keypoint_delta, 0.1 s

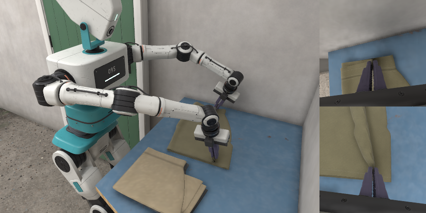R 243 695 791, 25 93 25, 88 -11 -46, 4. L 341 694 1217, -15 87 47, 82 38 -43, 5. Base. Camera 1533, 0 50 87, 100 -1 0

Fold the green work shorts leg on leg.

R500500500506501496498501500 L500498500502501498509506495
